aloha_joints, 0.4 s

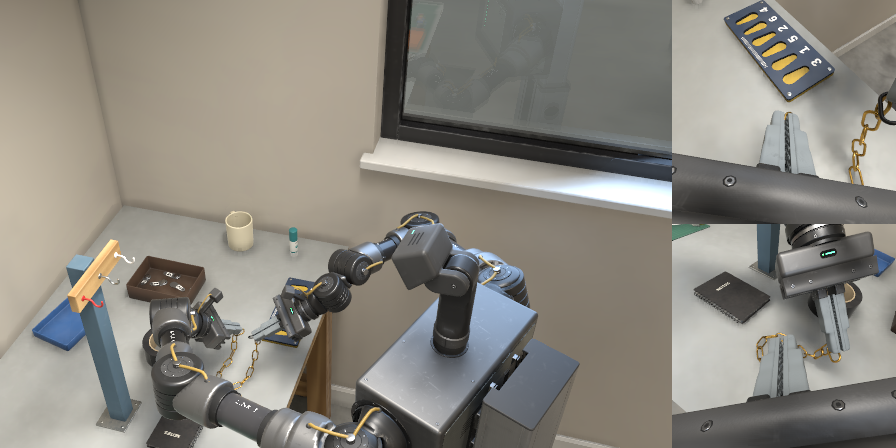R joints 69 33 -81 119 -30 -37 -110, 547 1 939, 54 69 -48, 84 -44 31, 2. L joints 85 13 -97 57 -46 39 -149, 636 -7 894, -12 -75 -65, -92 33 -21, 2. Torso joints 687. Camera -351 850 2284, 48 -61 -63, -78 -62 1
[1.479, 0.229, -1.695, 0.991, -0.811, 0.673, -2.599, 0.02, 1.197, 0.573, -1.411, 2.074, -0.529, -0.648, -1.928, 0.02, 0.687]

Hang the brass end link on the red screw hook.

[1.504, 0.544, -1.532, 1.427, -0.818, 0.508, -2.361, 0.00, 1.364, 0.446, -1.362, 2.064, -0.666, -0.741, -1.775, 0.00, 0.687]
